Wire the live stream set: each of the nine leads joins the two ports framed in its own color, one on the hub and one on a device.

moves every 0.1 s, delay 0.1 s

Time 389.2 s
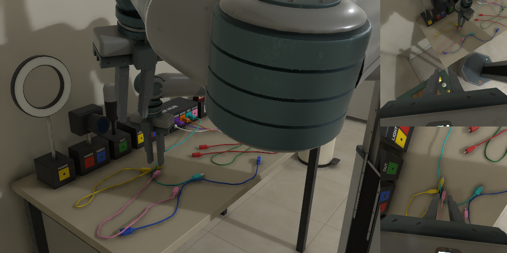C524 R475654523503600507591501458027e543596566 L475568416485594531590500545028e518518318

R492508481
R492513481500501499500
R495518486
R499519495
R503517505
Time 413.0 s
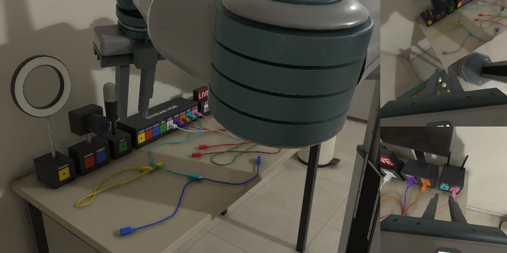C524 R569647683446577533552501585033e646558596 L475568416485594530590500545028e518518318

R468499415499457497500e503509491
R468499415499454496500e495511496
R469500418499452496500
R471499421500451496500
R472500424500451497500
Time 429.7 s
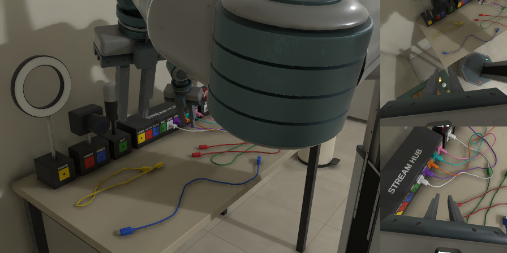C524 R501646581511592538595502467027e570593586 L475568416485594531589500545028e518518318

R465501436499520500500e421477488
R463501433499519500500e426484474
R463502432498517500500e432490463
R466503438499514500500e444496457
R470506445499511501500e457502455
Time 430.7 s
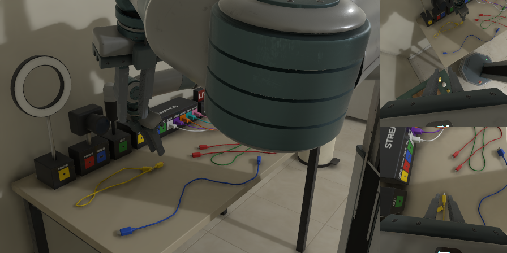C524 R475652538526592530574501433027e527586567 L475568416485594531590500545028e518517318

hold
hold
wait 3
R501500502
hold
hold
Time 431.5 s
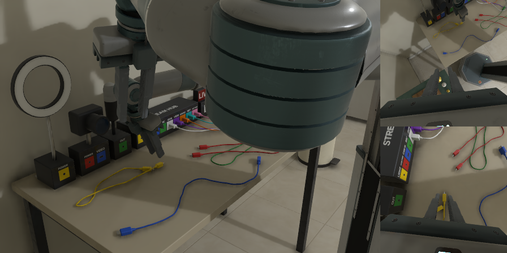C524 R475653538525592529574501433027e527586567 L475568416485594531590500545028e518517318

hold
R501501499496498503500
R501503498492495506500
R502507498488492509500
R502510497486491510500
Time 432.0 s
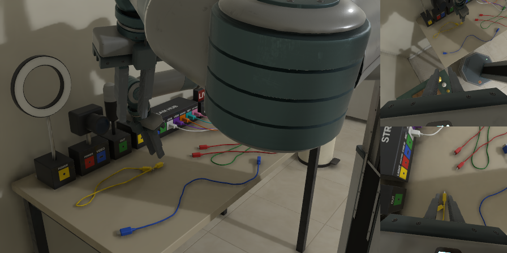C524 R475654537521595525576501435027e529586569 L475568416485594531590500545028e518517318

R502515498488492508500
R501518498491495506500
R501520499495497503500
R501519500
R501514500e501501499
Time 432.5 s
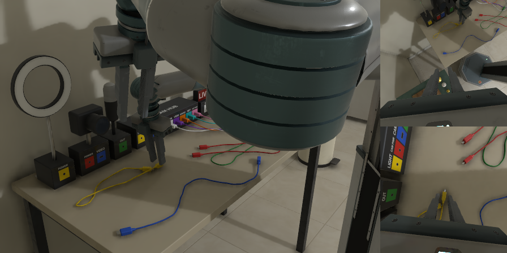C524 R475660537510599514582500442027e538588576 L475568416485594531590500545028e518517318

R501510500
R501506500
hold
hold
hold
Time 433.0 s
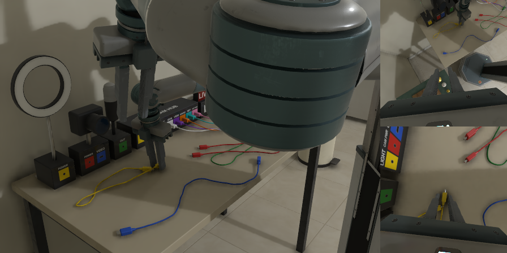C524 R475665537510599513582500443027e539589575 L475568416485594531590500545028e518517318

R501499500500500500473
hold
hold
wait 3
R501489500
R500478499
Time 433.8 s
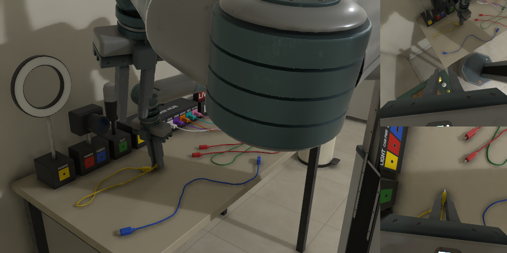C524 R475665536510599513582500443013e539589575 L475568416485594531590500545028e518517318

R496464495500496500500
R490457487501491500500
R477461471503480499500
R464471456505470498500e448485463
R454483448507461498500e441483451
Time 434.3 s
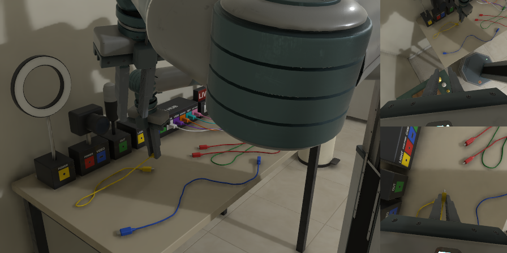C524 R473654534508599514585500448013e534586575 L475568416485594531590500545028e518517318

R449492448508457499500e444480449
R446497454508454500500
R443499462507453501500
R440499471507453502500
R436500477507453503500
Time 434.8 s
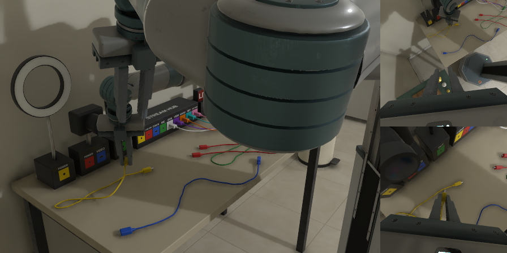C524 R450649512497596528600500510013e511578555 L475569416485594531590500545028e518517318

R430502481506454504500e471476471
R427504484506457505500e475477472
R433509490504465505500e480482472
R444515496503474504500e487489471
R461519503501485503500e492495475
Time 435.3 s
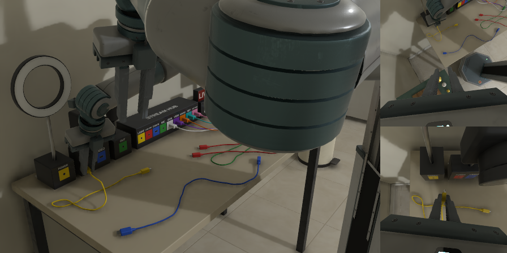C524 R421650504475593528574499567013e499568542 L475568416485594531589500545028e518517318

R476519507
R489513506
hold
hold
hold
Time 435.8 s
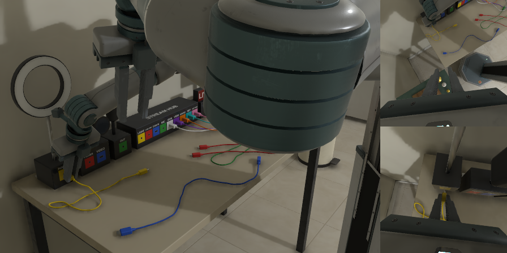C524 R410657506469592526565500576013e497567535 L475568416485594531590500545028e518517318

hold
R501499501
R500500502
R499500503
R498500504500499500500
R497500505
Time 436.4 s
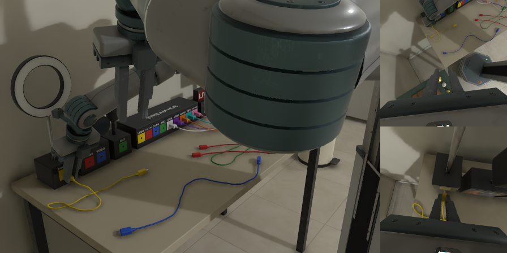C524 R410657506469592526565500576013e497567535 L475568416485594531590500545028e518517318

R496500505
R495499506
R494498507
R493498508
R492497508
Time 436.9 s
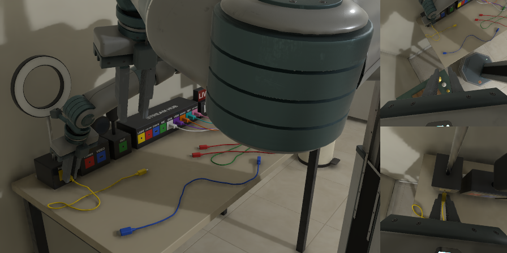C524 R409658507470592525564500577013e497567534 L475568416485594531589500545028e518517318

R491497509
R490497510
R489497511
R488497512
R486498514
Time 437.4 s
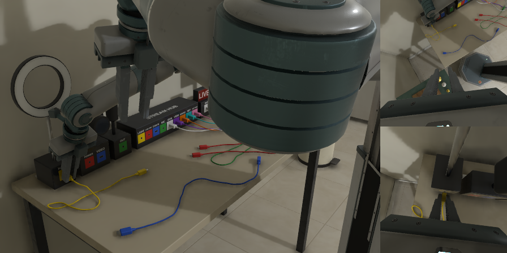C524 R408658507471593524564500577013e496566533 L476568416485594531589500545028e518517318

R500500501500500500500
hold
hold
hold
hold
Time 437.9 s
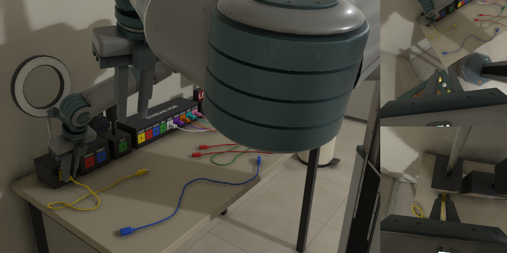C524 R408658507473593524565499576013e496566533 L475569416485594531590500544028e518518319

hold
hold
R501500501
R503499500
R504499499501500502500
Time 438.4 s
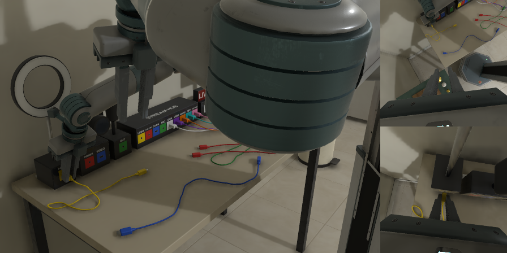C524 R408658507473593524565499576013e496566533 L475568416485594531590500545028e518517318

R505500499502499504500
R504501499502499504500
R502500501
R501500502
R499500504500500500500
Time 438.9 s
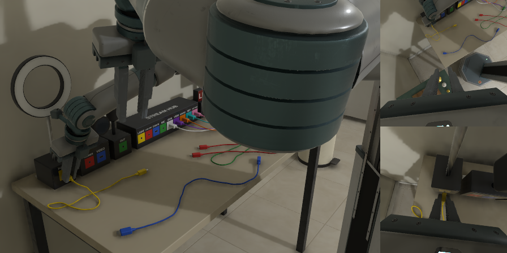C524 R408658507468591526564501577013e497568535 L475568416485594531590500545028e518517318

R497500505
R496500506
R494500507
R493500509
R491500510
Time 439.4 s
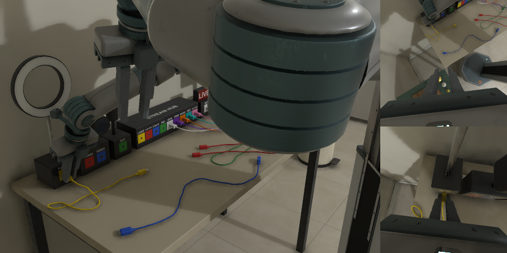C524 R408658507469592526564500577013e497567533 L475568416485594531589500545028e518517318

R489500511
R488500513
R486500514
R500501502500500501500
R500501502501500502500
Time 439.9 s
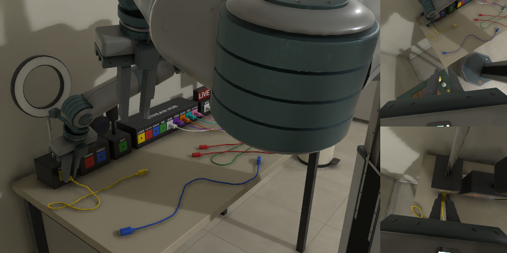C524 R408658507471592525564500577013e496567532 L476568415485594531589500545028e518518318

hold
hold
hold
hold
hold
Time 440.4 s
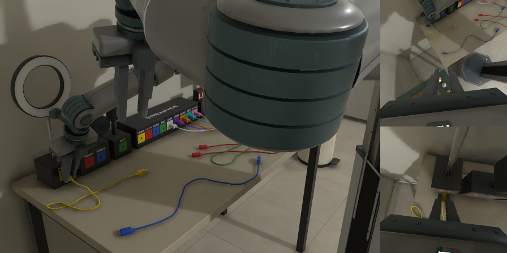C524 R408658507470592525564500577013e497567533 L475568416485594531590500545028e518517318

R501499502501500502500
R503499501
R504499500
R504500500
R504501500
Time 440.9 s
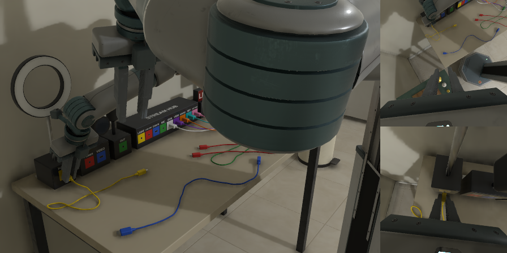C524 R408658507469591526564500577013e497568534 L475569416485594531590500545028e518517318

R504502500500500501500
R504503501
R502502502
R501502503
R499502505
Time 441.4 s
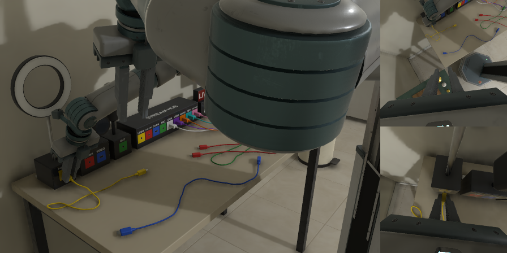C524 R408658507467591526564501577013e498568535 L475568416485594531590500545028e518517318

R497502506
R496502507
R494502508
R493502510
R491502511
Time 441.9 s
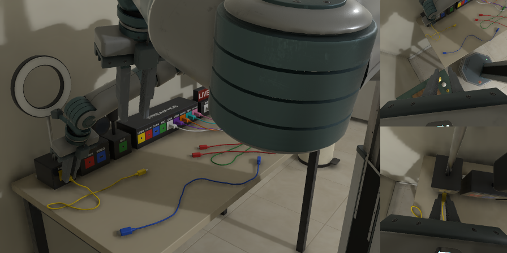C524 R408658507468591526564501577013e497568533 L476568416485594531589500545028e518517318

R489502512501500501500
R488502514
R500501502500500500500
R500502502501500502500
hold
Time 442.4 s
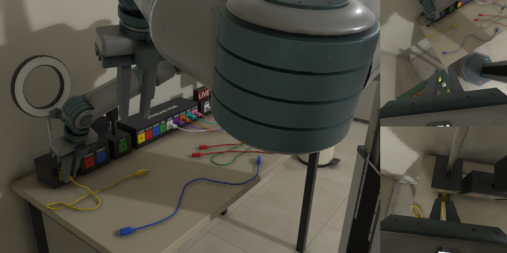C524 R408658507470592525564500577013e497568532 L476568415485594531589500545028e518518318

hold
hold
hold
hold
R501501503500500501500
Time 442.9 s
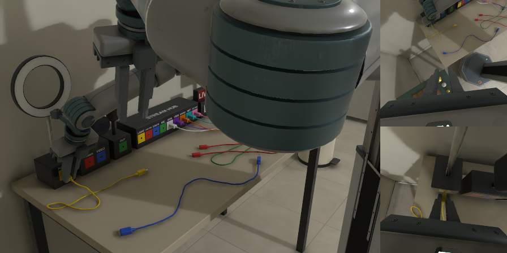C524 R408658507469591526564500577013e497568533 L475568416485594531590500545028e518517318

R503501502
R505500500
R505499500
R505497500
R505496500
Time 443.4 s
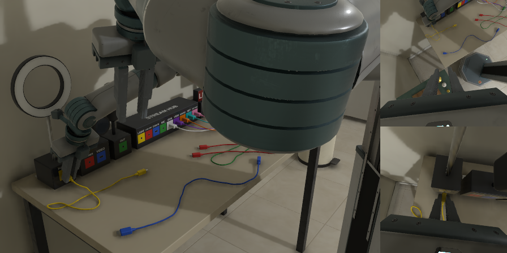C524 R408658507468591526564501577013e498569535 L475569416485594531590500545028e518517318

R505495500
R505494500
hold
R503493502501501500500
R502493503
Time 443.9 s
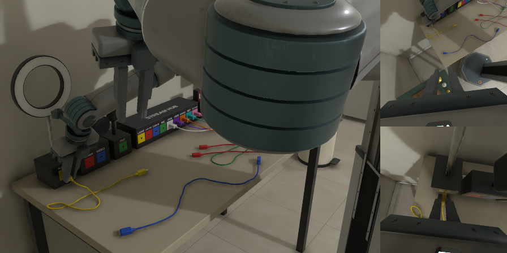C524 R408658507468591525564501577013e498569536 L475569416485594531590500545028e518517318

R500493504501501500500
R498494505
R497494507
R495494508
R493494509
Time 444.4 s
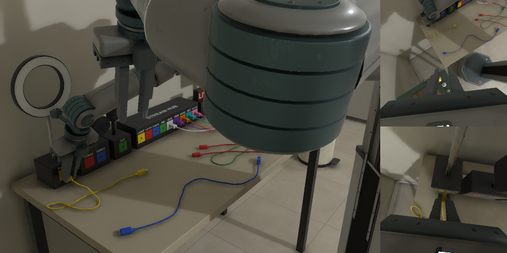C524 R408658507469592525564500577013e498568535 L475568416485594531589500545028e519517318

R492494511
R490494512
R489494514
R487494515
R485494516
